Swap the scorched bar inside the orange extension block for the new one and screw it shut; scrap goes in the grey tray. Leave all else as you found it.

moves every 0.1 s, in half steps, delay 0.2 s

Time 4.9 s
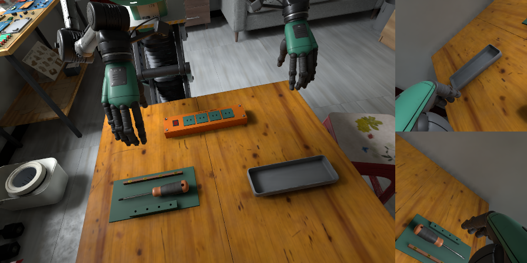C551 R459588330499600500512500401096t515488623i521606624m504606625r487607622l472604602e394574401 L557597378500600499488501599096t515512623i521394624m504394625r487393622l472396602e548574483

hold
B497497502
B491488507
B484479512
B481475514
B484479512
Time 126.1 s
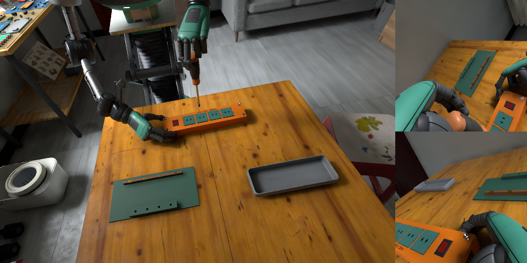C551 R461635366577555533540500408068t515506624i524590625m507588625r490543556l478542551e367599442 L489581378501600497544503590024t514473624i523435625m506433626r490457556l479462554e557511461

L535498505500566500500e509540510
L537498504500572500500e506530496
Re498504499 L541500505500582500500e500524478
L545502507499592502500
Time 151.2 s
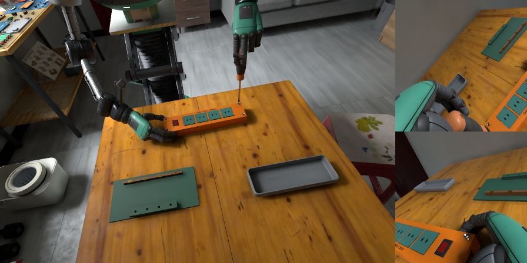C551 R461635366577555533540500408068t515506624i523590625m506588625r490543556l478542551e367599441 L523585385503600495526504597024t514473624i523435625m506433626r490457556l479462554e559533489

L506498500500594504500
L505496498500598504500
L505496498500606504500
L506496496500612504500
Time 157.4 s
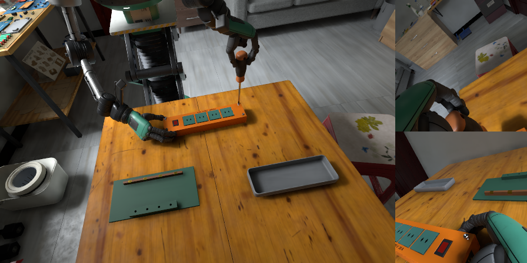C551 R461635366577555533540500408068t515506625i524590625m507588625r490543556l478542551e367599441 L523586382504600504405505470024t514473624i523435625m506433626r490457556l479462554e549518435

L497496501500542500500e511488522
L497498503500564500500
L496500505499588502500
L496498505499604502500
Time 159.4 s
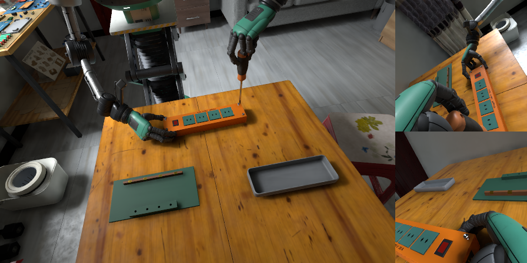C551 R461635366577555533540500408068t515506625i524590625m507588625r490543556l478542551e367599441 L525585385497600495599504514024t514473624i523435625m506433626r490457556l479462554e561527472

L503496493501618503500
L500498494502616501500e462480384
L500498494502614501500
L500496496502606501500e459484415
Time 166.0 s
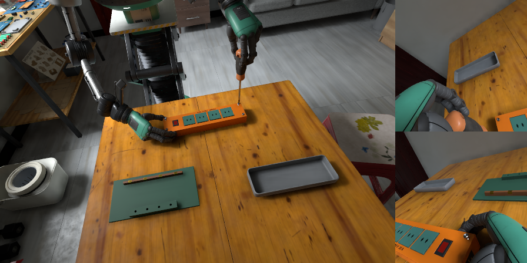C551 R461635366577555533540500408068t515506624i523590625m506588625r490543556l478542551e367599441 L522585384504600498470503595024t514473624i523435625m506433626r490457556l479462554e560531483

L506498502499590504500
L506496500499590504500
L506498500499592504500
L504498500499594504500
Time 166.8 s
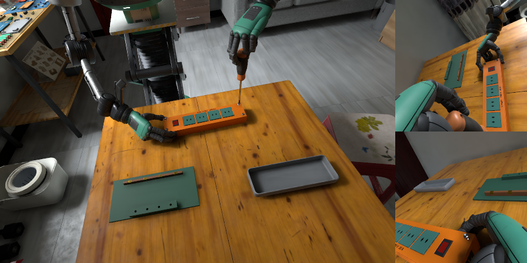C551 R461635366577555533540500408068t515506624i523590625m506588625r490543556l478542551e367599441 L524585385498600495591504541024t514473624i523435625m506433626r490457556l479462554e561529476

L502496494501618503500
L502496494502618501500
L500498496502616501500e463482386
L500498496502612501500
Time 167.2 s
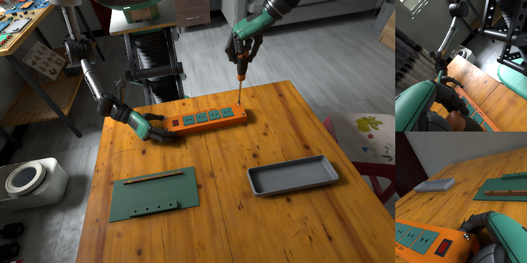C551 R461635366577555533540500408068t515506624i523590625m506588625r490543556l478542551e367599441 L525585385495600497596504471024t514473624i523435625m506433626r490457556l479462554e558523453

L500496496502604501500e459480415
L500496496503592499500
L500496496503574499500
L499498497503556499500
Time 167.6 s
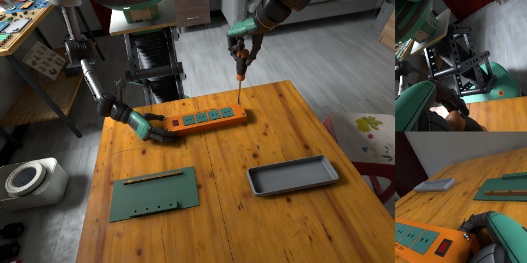C551 R461635366577555533540500408068t515506624i523590625m506588625r490543556l478542551e367599441 L525585384494600502549504413024t514473624i523435625m506433626r490457556l479462554e550520437

L498498499501536498500
L500500500501518498500
hold
hold
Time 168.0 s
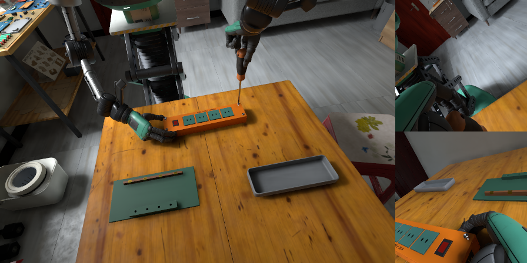C551 R461635366577555533540500408068t515506624i523590625m506588625r490543556l478542551e367599441 L525585383496600504516505401024t514473624i523435625m506433626r490457556l479462554e548520433

Rt502530496i498484499m500484497 L499498502
L497500501
L498504499e496494494
L498510499
L500510500500498500500
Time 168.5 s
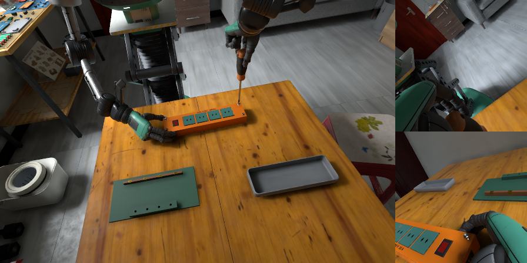C551 R461635366577555533540500408068t515506624i523590625m506588625r490543556l478542551e367599441 L525585383496600505515505401024t514473624i523435625m506433626r490457556l479462554e547519432

L500508500
L502506501
hold
hold
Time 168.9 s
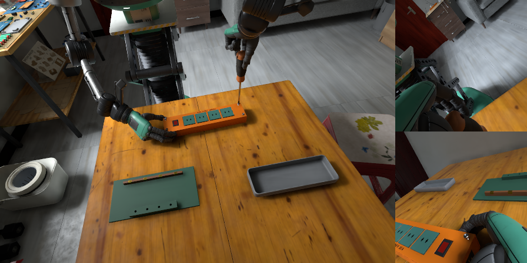C551 R461635366577555533540500408068t515506624i523590625m506588625r490543556l478542551e367599441 L525586383496600505516505401024t514473624i523435625m506433626r490457556l479462554e547520432

L500504500
L500504500500498500500
L500504500500488500500
L502504501500476500500
L503504503501460498500
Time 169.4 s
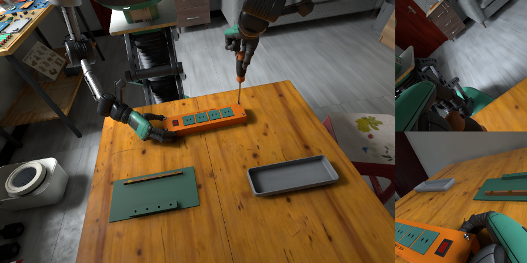C551 R461635366577555533540500408068t515506624i523590625m506588625r490543556l478542551e367599441 L525586383496600504519505402024t514473624i523435625m506433626r490457556l479462554e547520432

L503504503501446498500
L501504503500430500500e523508535
L500504504500414500500
L502504507500400500500e537508570
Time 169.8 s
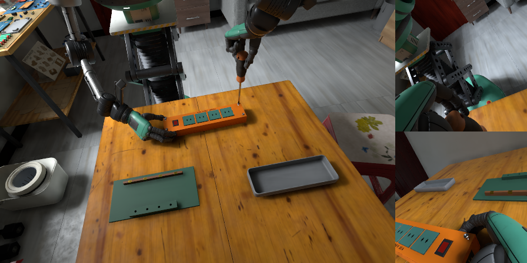C551 R461635366577555533540500408068t515506624i523590625m506588625r490543556l478542551e367599441 L525586384495600503552505414024t514473624i523435625m506433626r490457556l479462554e551521437

L502504507500392500500
L500504506500388500500
L498504506500388500500
L499504504500388500500
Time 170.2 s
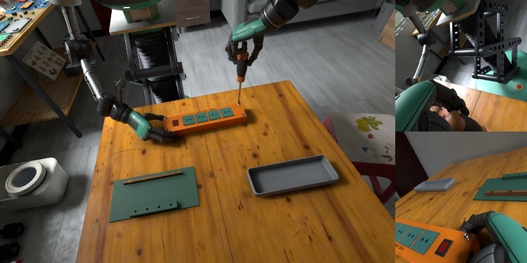C551 R461635366577555533540500408068t515506624i523590625m506588625r490543556l478542551e367599441 L525586384495600499595505470024t514473624i523435625m506433626r490457556l479462554e558523454

L499504504500388500500
L497504503500388500500
L494504504498390499500
L495504502498398499500e489526582
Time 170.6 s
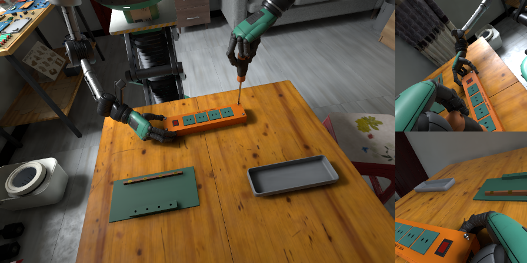C551 R461635366577555533540500408068t515506624i523590625m506588625r490543556l478542551e367599441 L524586385497600496589504545024t514473624i523435625m506433626r490457556l479462554e561528476

Rt501529496i500484500 L495506502500406500500
L496506499500410500500
L496506499500412500500e494508521
L496506499500410500500
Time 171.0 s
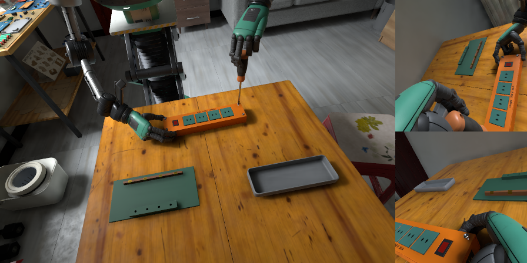C551 R461635366577555533540500408068t515506624i523590625m506588625r490543556l478542551e367599441 L523586385501600495541504591024t514473624i523435625m506433626r490457556l479462554e559532489

L496506499501406498500
L497506497499402497500
L498504495499396497500
L500504496501392498500
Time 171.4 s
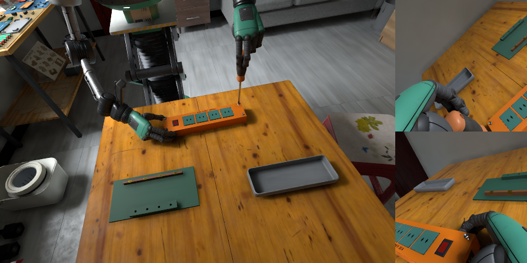C551 R461635366577555533540500408068t515506624i523590625m506588625r490543556l478542551e367599441 L523586384504600496470505595024t514473624i523435625m506433626r490457556l479462554e560531484

L500506494501388498500e490458352
L502504494501388496500
L504504495501388496500
L501504496503390497500
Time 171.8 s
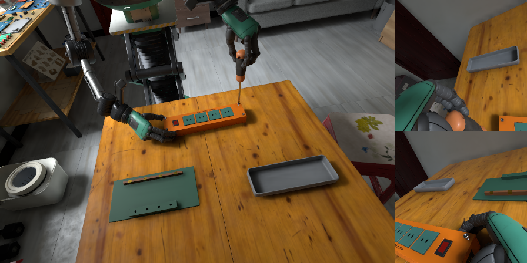C551 R461635366577555533540500408068t515506624i523590625m506588625r490543556l478542551e367599441 L523586383505600499417505555024t514473624i523435625m506433626r490457556l479462554e559524458

L501504496503400497500e460494405
L501504498503414497500e464490428
L503504499501432498500e472484452
L502502501501452498500e478482468
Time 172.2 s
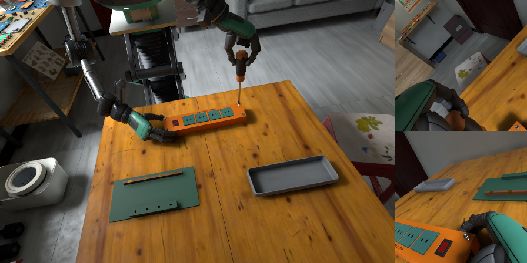C551 R461635366577555533540500408068t515506624i523590625m506588625r490543556l478542551e367599441 L523586383505600503401505484024t514473624i523435625m506433626r490457556l479462554e552521439

L502494501500476500500e487480484
L502488501500494500500
L501482498500512500500
L499482497500528500500e506488513
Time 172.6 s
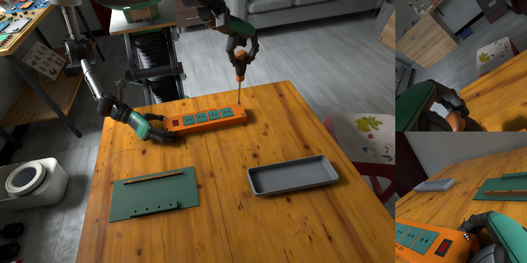C551 R461635366577555533540500408068t515506624i523590625m506588625r490543556l478542551e367599441 L523585383504600504405505469024t514473624i523435625m506433626r490457556l479462554e549518436

L499484497500550500500e513488527
L499488497500572500500e523490546
L500492496500594500500e535504570
L498492495499608502500
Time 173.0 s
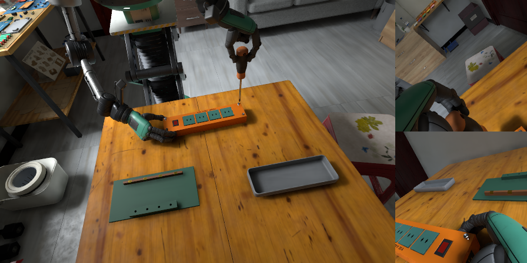C551 R461635366577555533540500408068t515506624i523590625m506588625r490543556l478542551e367599441 L523582382506600502401505509024t514473624i523435625m506433626r490457556l479462554e552516441

L500494496499614502500
L501494496499616502500
Rt502530497i499484500 L501496496499618502500
L501494496497616503500
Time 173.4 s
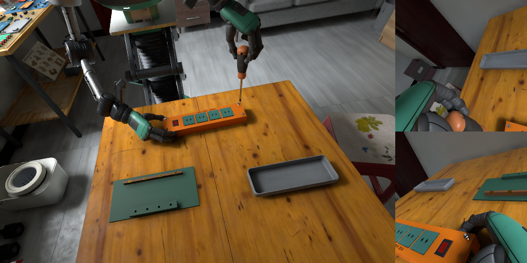C551 R461635366577555533540500408068t515506624i523590625m506588625r490543556l478542551e367599441 L523581381506600499438504578024t514473624i523435625m506433626r490457556l479462554e560522463

L504496495497608503500
L507496494497600503500
L507496494499594504500
L507496494499590504500
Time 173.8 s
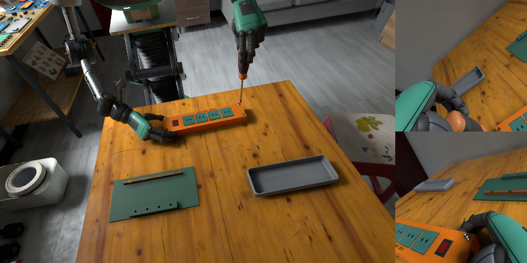C551 R461635366577555533540500408068t515506624i523590625m506588625r490543556l478542551e367599441 L524581380504600496499504600024t514473624i523435625m506433626r490457556l479462554e560531482

L507498492499590504500
L508498490499592504500
L508498490499594504500
L506498490499600504500
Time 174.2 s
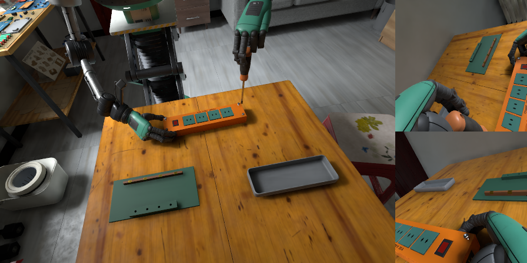C551 R461635366577555533540500408068t515506624i523590625m506588625r490543556l478542551e367599441 L525581379500600495559504580024t514473624i523435625m506433626r490457556l479462554e560530480

L505498487500610504500e495462393
L505498487501616503500e483460375
L504498484499618502500e471470368
L504502484501618503500e456478366
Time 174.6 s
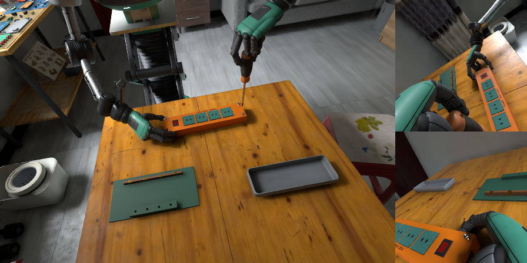C551 R461635366577555533540500408068t515506624i523590625m506588625r490543556l478542551e367599441 L526581376496600496600505508024t514473624i523435625m506433626r490457556l479462554e559523461

L502502484502616501500e446488371
L502502484502614501500e438490385
L500504485502612501500e435494399
L499506487503604499500e439494420
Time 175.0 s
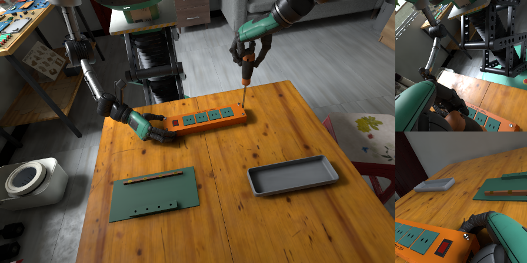C551 R461635366577555533540500408068t515506624i523590625m506588625r490543556l478542551e367598441 L527582373494600500581505441024t514473624i523435625m506433626r490457556l479462554e550520436

L498506488501588498500e452494442
L499508491501570498500e464498460
Rt503530496 L500510494501552498500e475500475
L499508497501534498500e486502486
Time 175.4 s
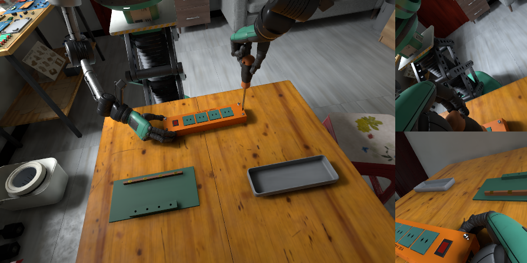C551 R461635366577555533540500408068t515506624i523590625m506588625r490543556l478542551e367599441 L527583371495600504530505405024t514473624i523435625m506433626r490457556l479462554e540519424

Le494500493
L500500500
hold
hold
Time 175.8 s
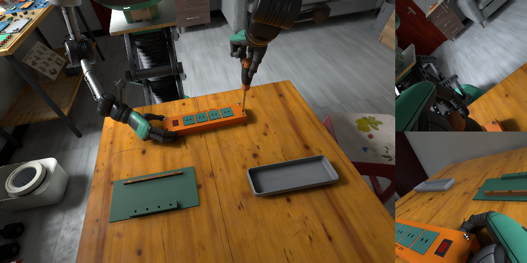C551 R461635366577555533540500408068t515506624i523590625m506588625r490543556l478542551e367599441 L527584370497600505516505401024t514473624i523435625m506433626r490457556l479462554e538519422

L499504502
L501508503
L501510503
L501508503
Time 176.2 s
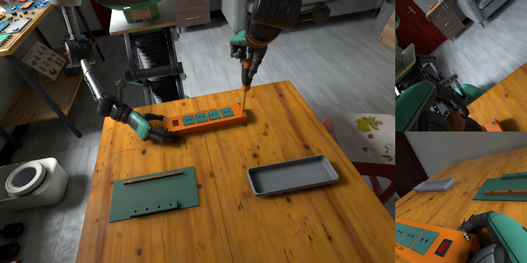C551 R461635366577555533540500408068t515506624i523590625m506588625r490543556l478542551e367599441 L527586371497600505516505401024t514473624i523435625m506433626r490457556l479462554e538520422

L499508502
L500508500
hold
L500504500
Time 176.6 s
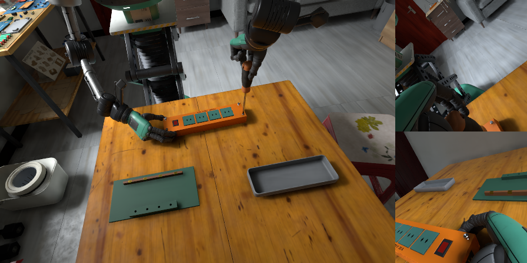C551 R461635366577555533540500408068t515506624i523590625m506588625r490543556l478542551e367599441 L527587371497600505516505401024t514473624i523435625m506433626r490457556l479462554e538520422

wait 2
L500504500500490500500
L499504502500480500500
L501504503500464500500
L503504503500450500500e517502517
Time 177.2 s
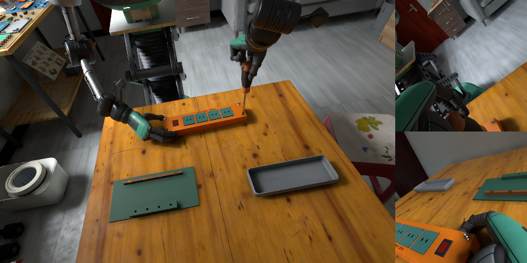C551 R461635366577555533540500408068t515506624i523590625m506588625r490543556l478542551e367599441 L527587371496600505522505403024t514473624i523435625m506433626r490457556l479462554e539521422

L503504503500434500500
L502504505500420500500
L500504506500406500500e548504562
L502504507501394498500
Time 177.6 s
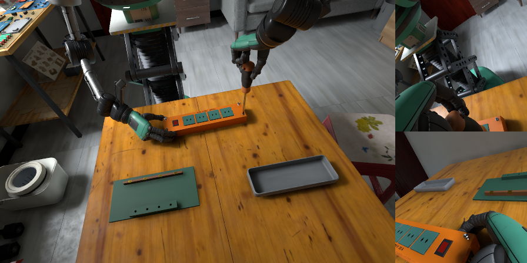C551 R461635366577555533540500408068t515506624i523590625m506588625r490543556l478542551e367599441 L527587371495600502567505426024t514473624i523435625m506433626r490457556l479462554e544522427

L500504506500388500500
L500504506500388500500e554504608
L498504506500388500500
L496504505500388500500
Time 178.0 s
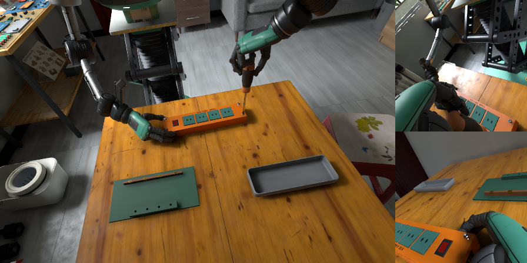C551 R461635366577555533540500408068t515506624i523590625m506588625r490543556l478542551e367599441 L527587372496600499599504483024t514473624i523435625m506433626r490457556l479462554e555522445

L496506505500388500500
L494506504500390500500
L495506502498398499500
L493506502498410499500
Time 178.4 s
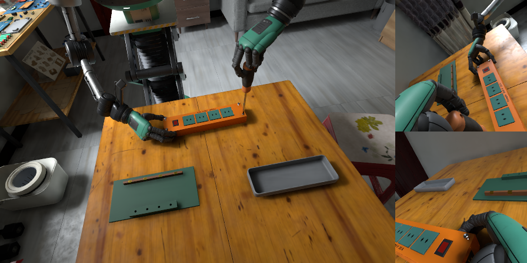C551 R461635366577555533540500408068t515506624i523590625m506588625r490543556l478542551e367599441 L526587373499600496576504564024t514473624i523435625m506433626r490457556l479462554e560526467

L494506500500416500500
L496506500500418500500
L496506499500418500500
L496506499500414500500
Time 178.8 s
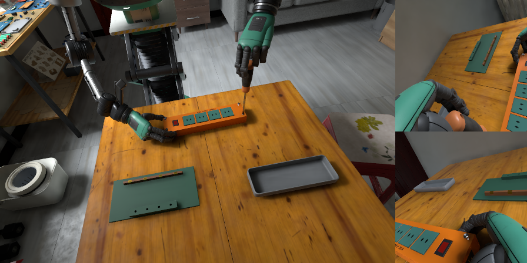C551 R461635366577555533540500408068t515506624i523590625m506588625r490543556l478542551e367599441 L525587372501600495535504594024t514473624i523435625m506433626r490457556l479462554e561529476

L497506497499410497500
L498506495499406497500
L498506495501398498500
L500506496501390498500e481470385
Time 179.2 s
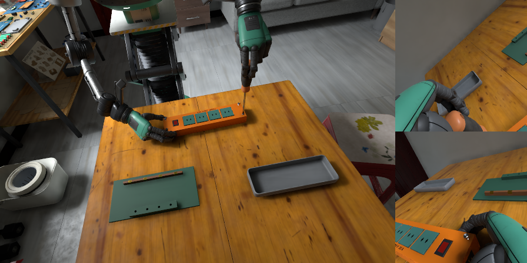C551 R461635366577555533540500408068t515506624i523590625m506588625r490543556l478542551e367599441 L525587372503600496466505594024t514473624i523435625m506433626r490457556l479462554e561527471

L500506494501388496500
L502504494501388496500
L501504496501388498500e451482384
L503504497501392498500
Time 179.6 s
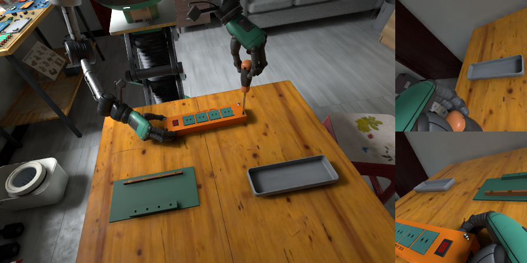C551 R461635366577555533540500408068t515506624i523590625m506588625r490543556l478542551e367599441 L525587371505600499410505543024t514473624i523435625m506433626r490457556l479462554e556522448

L503504497503402497500e453494419
L503504499503418499500
L503504499503438499500
L502502501503456499500
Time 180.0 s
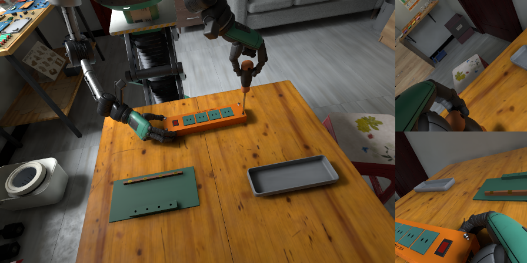C551 R461635366577555533540500408068t515506624i523590625m506588625r490543556l478542551e367598441 L526587370504600502401505486024t514473624i523435625m506433626r490457556l479462554e547521432

L500494500
L500488500500500500500
L500488500498516499500
L497492501500532500500
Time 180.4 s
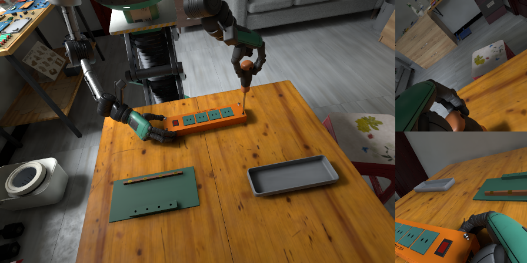C551 R461635366577555533540500408068t515506624i523590625m506588625r490543556l478542551e367599441 L526586370504600504405505470024t514473624i523435625m506433626r490457556l479462554e545522429

L497498503500554500500
L497498503499576502500
L498500506499596502500
L497500507499610502500
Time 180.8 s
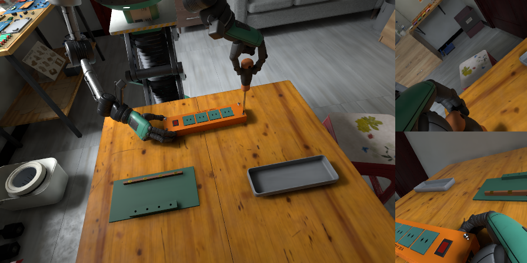C551 R461635366577555533540500408068t515506624i523590625m506588625r490543556l478542551e367599441 L525585370505600502400505504024t514473624i523435625m506433626r490457556l479462554e549521435

L497500507499616502500
L499498508499616502500
L500498506499616502500
L502498507497614501500
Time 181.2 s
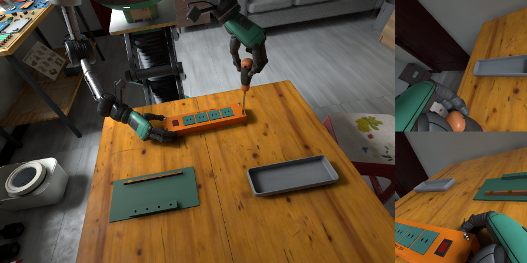C551 R461635366577555533540500408068t515506624i523590625m506588625r490543556l478542551e367599441 L525585371505600499433504574024t514473624i523435625m506433626r490457556l479462554e559524457

L502498505497606503500
L504500506499596504500
L506498502499588504500
L506498502499586504500
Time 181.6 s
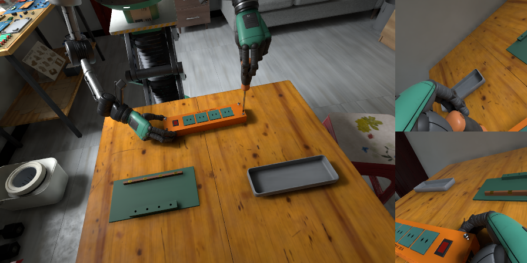C551 R461635366577555533540500408068t515506624i523590625m506588625r490543556l478542551e367599441 L525586373503600496509504600024t514473624i523435625m506433626r490457556l479462554e561528475

L504498500499584504500
L504498500499584504500
L504498500499586504500
L505496498499592502500e498482435
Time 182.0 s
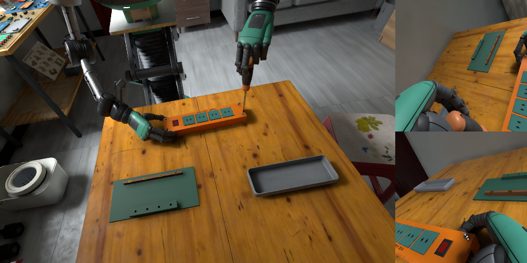C551 R461635366577555533540500408068t515506624i523590625m506588625r490543556l478542551e367599441 L526586373500600495557504582024t514473624i523435625m506433626r490457556l479462554e561528475

L505496498501604503500
L506494496501612503500e483478392
L503498497501616503500
L504496495501618503500
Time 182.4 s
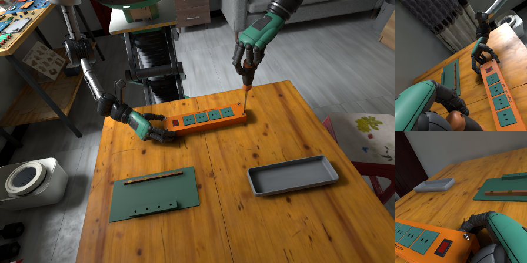C551 R461635366577555533540500408068t515506624i523590625m506588625r490543556l478542551e367598441 L527585373497600496597504525024t514473624i523435625m506433626r490457556l479462554e559525459

L502496494501618503500e448490381
L500498494502618501500
L498498495501614498500e438490400
L497500497503606499500
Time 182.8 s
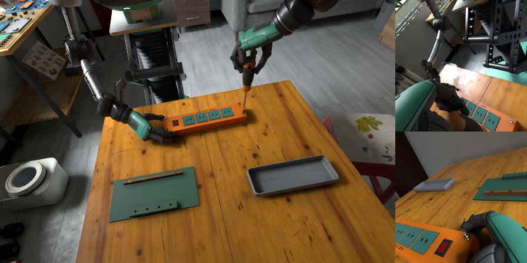C551 R461635366577555533540500408068t515506624i523590625m506588625r490543556l478542551e367599441 L528585372494600499584505446024t514473624i523435625m506433626r490457556l479462554e550523436

L500498496503592499500e452488442
L500498496503576499500
L499498497501558498500
L498498499501540498500
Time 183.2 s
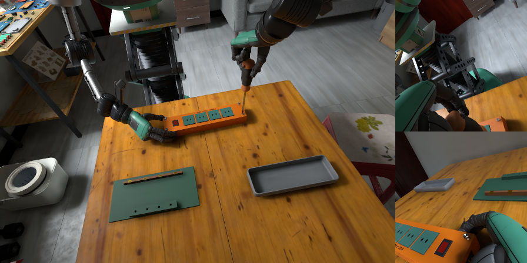C551 R461635366577555533540500408068t515506624i523590625m506588625r490543556l478542551e367599441 L527585371495600504529505404024t514473624i523435625m506433626r490457556l479462554e541521424

hold
L500498500501506498500
hold
hold
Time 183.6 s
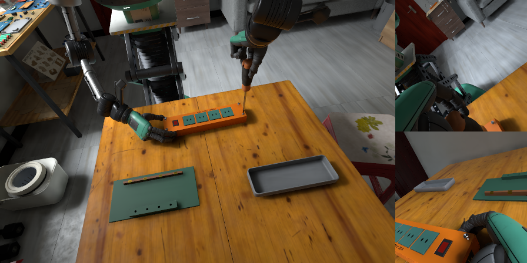C551 R461635366577555533540500408068t515506624i523590625m506588625r490543556l478542551e367599441 L527585371497600505516505401024t514473624i523435625m506433626r490457556l479462554e539521422

L500504504497502501500
L502508507
L502510505497502501500
L501510503
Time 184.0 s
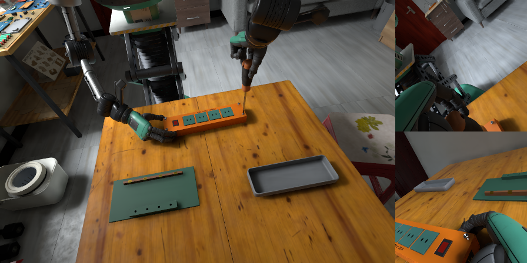C551 R461635366577555533540500408068t515506624i523590625m506588625r490543556l478542551e367599441 L527586371496600504515504401024t514473624i523435625m506433626r490457556l479462554e540521423

hold
hold
L502504501
hold
L502504501500498500500
